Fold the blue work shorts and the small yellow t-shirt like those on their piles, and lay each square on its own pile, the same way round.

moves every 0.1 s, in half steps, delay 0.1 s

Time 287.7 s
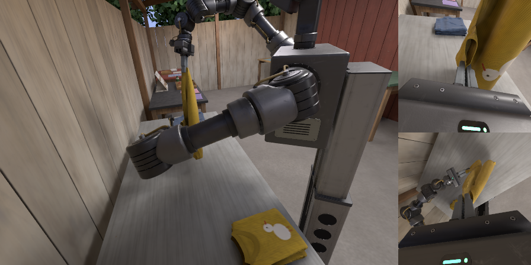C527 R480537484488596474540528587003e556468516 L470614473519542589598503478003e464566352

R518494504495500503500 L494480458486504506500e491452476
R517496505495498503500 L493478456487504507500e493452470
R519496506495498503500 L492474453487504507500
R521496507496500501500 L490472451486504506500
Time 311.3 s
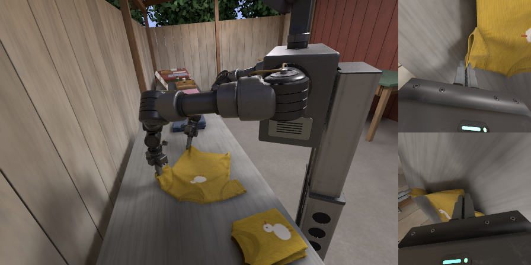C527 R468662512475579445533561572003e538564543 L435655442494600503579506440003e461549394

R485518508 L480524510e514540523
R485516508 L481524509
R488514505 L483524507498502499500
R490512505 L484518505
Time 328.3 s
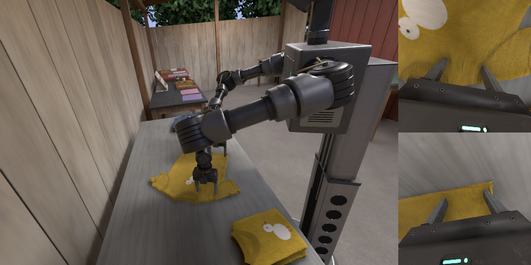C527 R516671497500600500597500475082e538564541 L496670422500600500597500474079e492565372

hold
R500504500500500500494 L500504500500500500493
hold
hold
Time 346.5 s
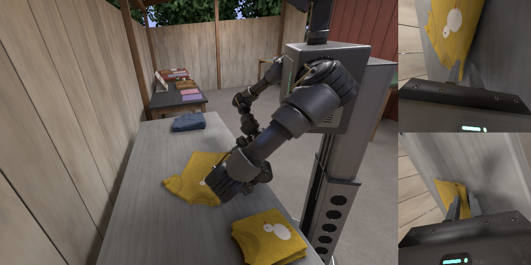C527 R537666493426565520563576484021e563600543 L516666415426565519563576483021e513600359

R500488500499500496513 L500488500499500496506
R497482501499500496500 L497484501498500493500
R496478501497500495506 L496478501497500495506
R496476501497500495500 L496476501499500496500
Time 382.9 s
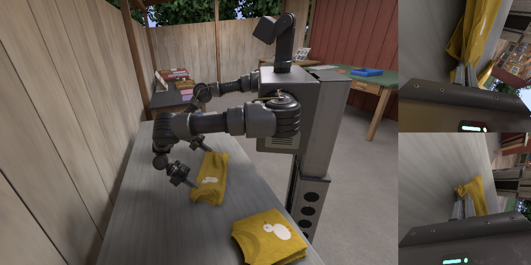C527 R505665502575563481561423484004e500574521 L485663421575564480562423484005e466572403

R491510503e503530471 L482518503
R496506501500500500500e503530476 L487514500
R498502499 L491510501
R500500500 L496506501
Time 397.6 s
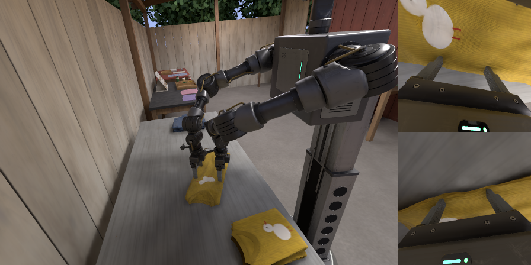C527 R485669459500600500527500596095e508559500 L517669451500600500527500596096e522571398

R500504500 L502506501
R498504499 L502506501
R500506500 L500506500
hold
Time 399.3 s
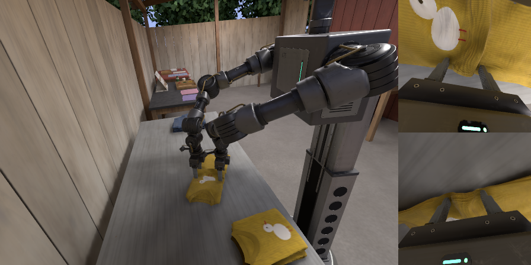C527 R485670457500600501526499596070e508560496 L517670449499600501527500596069e522572395

R498506493498500499495 L499508491501500498494
R498506493 L497506491
R498508493500500500495 L497506491500500500495
R497506491 L497508491
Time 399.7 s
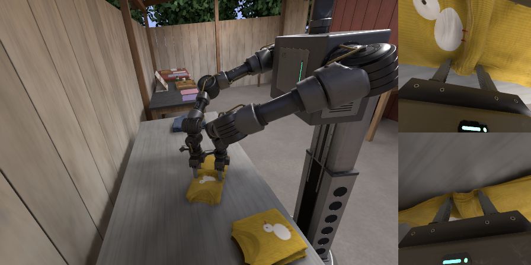C527 R485670456500600500526500596059e508560496 L516670447500600501527499596059e522572394

R498506493500500500495 L499508491498498499495
R498508493 L497506491
R498506493500500500495 L497506491500500500495
R497506491 L497508489
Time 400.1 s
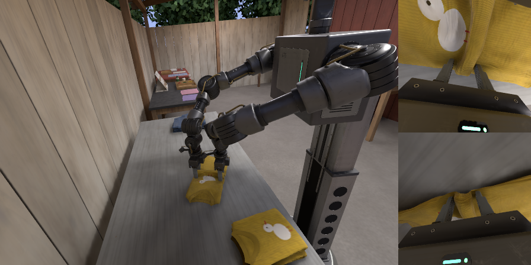C527 R484670455500600500526500596050e509560494 L516670446499600500526500596049e521572393

R498508493500500500494 L499508491500500500495
R498508493 L497506489
R498506493500500500495 L497508491499500497494
R498508493 L497508491
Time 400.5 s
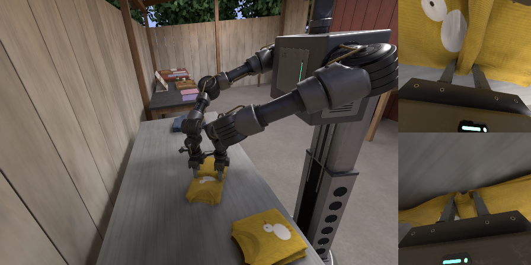C527 R484670453500600501527499596039e509561492 L516670445499600501527500596040e521572391

R498508493498500499495 L497506491500500500495
R499506491 L497506491
R499508491500500500494 L497508491500500500495
R499508491 L497508491
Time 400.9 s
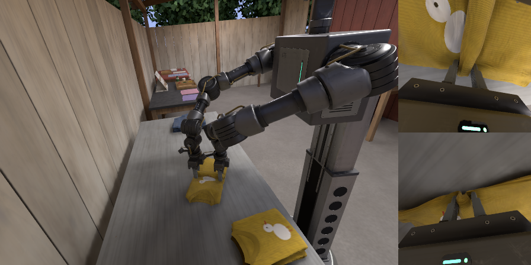C527 R483670452500600500527500596030e509561492 L515670444499600501527500596029e520572390

R498506493500500500495 L497506491498500499494
R498508493 L497506491
R498508493500500500494 L497508491500500500494
R499508491 L497508489
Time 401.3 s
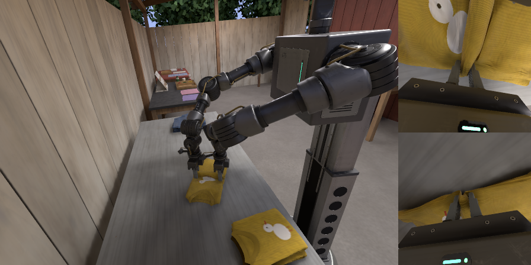C527 R483670451500600501527500596020e509561490 L515670443499600500527500596020e520572389

R499508491498500499492 L497506489498500499492
R497508489498498499492 L495506488498498499493
R497508491500498500495 L497508491
R498506493500500500495
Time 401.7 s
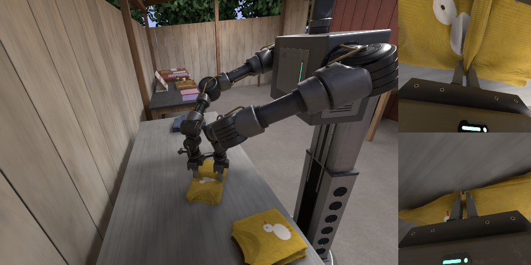C527 R483670450500600500526500596010e509561488 L515670441499600500527500596009e520572388

R499508496 L498506493500500500495
L498506493500500500495
L499508496498500499495
hold
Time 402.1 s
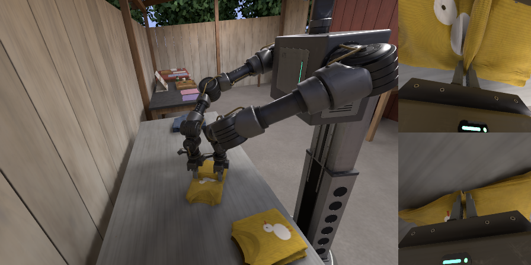C527 R483670449500600501527499596008e509561487 L515670440499600501526500596008e520572387

hold
hold
hold
R499502496 L499502496501500498500
R497498495 L500498494
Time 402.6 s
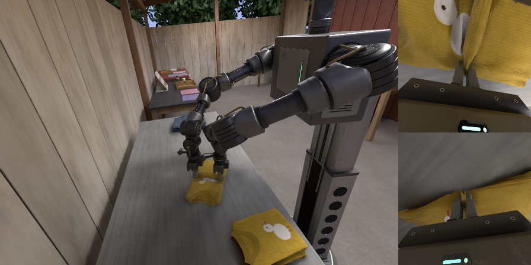C527 R483670449500600501527499596008e509561487 L515670440499600500526500596008e520572387

R496492492 L499490489
R495482490 L500482487
R495478488 L498478487
R496476486 L498478487
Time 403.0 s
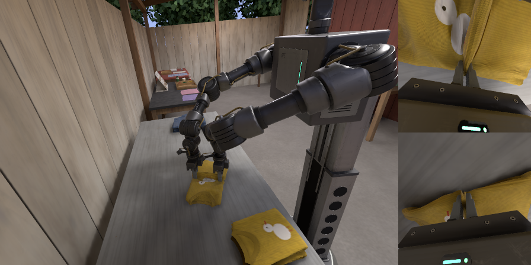C527 R482668448500600500527500596008e509560487 L514668439500600500526500597008e519570385

R495474482 L495476482
R494474479498500499500 L494474479499500497500
R495472477 L495472477
R495472477 L495472475
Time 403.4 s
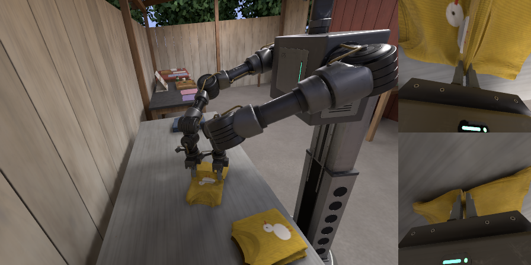C527 R481663444500600500527500596008e508557485 L513663435500600500526500596008e516567380

R495472477 L495472477
R493472477 L495470477
R493470477 L495472477
R495470477 L495472477
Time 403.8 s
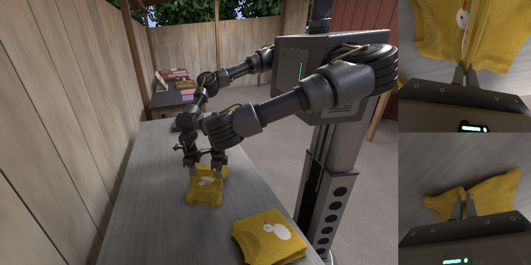C527 R479657439500600500527500596008e508553482 L512656430501600500526500596008e514564375

R495472477 L493472477e489474476
R495470477 L495470477e489472476
R495470477 L495470477e488466477
R495470477 L495470477e488456479
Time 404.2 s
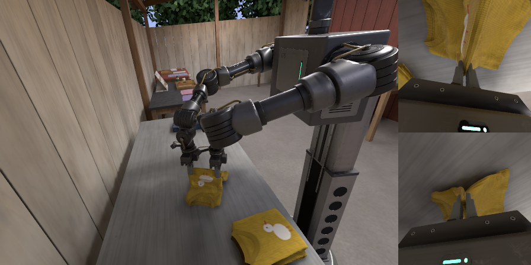C527 R478650434500600500527500596008e507549478 L511650425500600500526500596008e512559370

R493470477 L495470477
R493470477 L495470477
R495470477 L494470479
R494468479 L493468477e493462477
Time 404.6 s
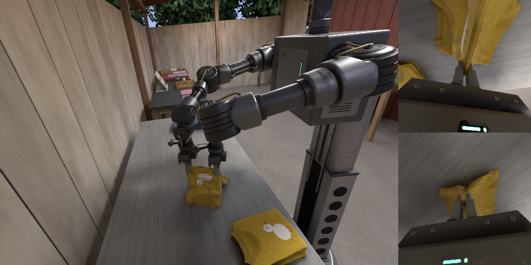C527 R477644429500600499527500596008e508546474 L510644420501600500526500596008e510551365

R494468479 L495470477e491450481
R496468480 L496468480
R496468480 L497468482
R495468482 L495468482
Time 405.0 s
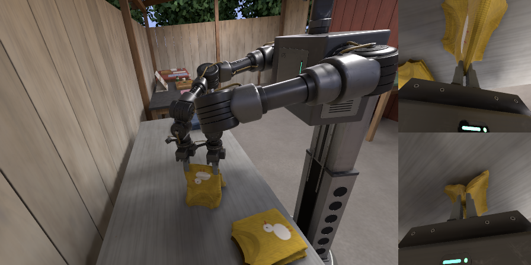C527 R476637425500600500527500596008e508542470 L508637416501600500526500596008e509543361

R495468482 L495468482
R495468484 L495468484
R497466484 L497466484
R496466486 L496466486e499458489
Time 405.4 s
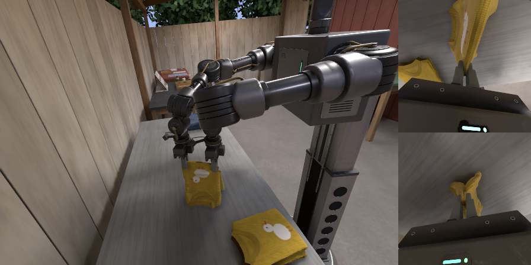C527 R474630421500600500527500596008e509537466 L507630412501600500526500596008e509538357

R497466489 L497466489e499446491
R497466491 L497466491e498456493
R500466494 L500466492e500470487
R496460492 L498462493e500468485
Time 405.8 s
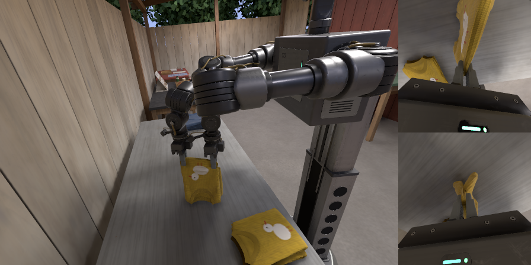C527 R474624418500600500527500596008e510534464 L506623409501600500526500596008e508530354

R500466494 L500466494
R500466494 L499466496
R499472496 L499472497e502472494
R499482497 L499482497e502474501
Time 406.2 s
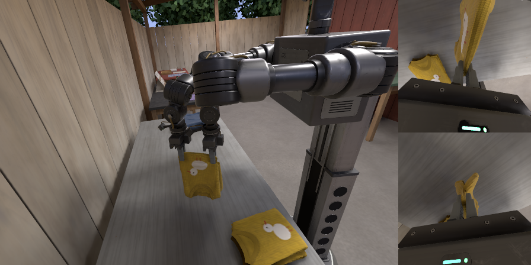C527 R473616417500600500527500596008e510528463 L506616408501600500526500596008e509524352

R500490500 L501492498e501484503
L500496500
R500500500
L500500500
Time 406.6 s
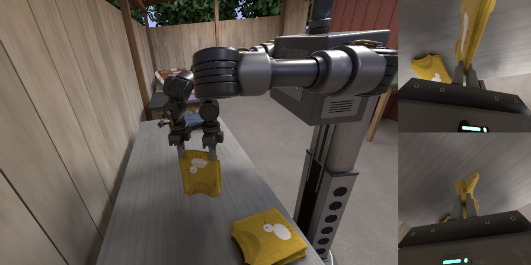C527 R473613417500600500527500596008e510526463 L506613408501600500526500596008e509520353

hold
hold
hold
hold
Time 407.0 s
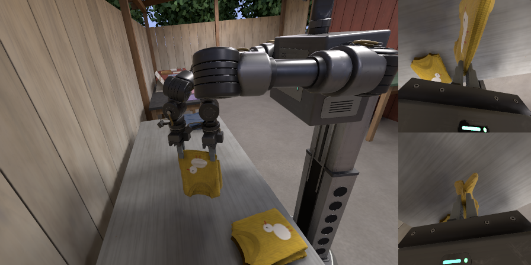C527 R473613417500600500527500596008e510527463 L506613408501600500526500596008e509520352

hold
hold
hold
hold
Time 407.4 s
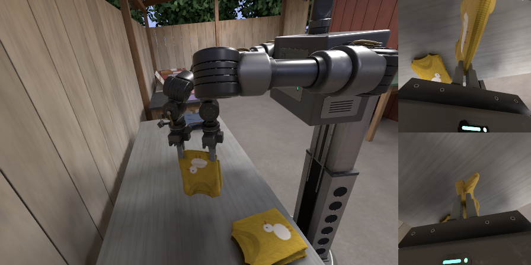C527 R473613417500600500527500596008e510527463 L506613408501600500526500596008e509520352

hold
hold
R498498506500502500500 L500498500502506501500
R497498510500506500500 L497498501501510503500
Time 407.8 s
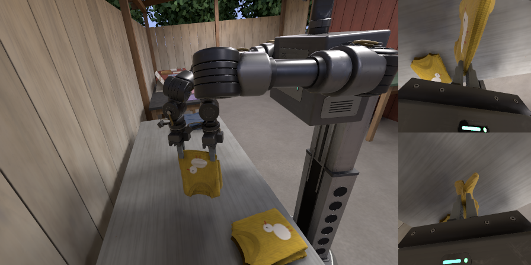C527 R473613417500600500527500596008e510527463 L506613408501600500526500596008e509520352

R496498511500510500500 L496498501499512502500
R498500514500514500500e496490513 L494500500500512500500
R496498518500514500500e497488516 L492500500500514500500
R496498518500516500500e495488517 L490498499500516500500
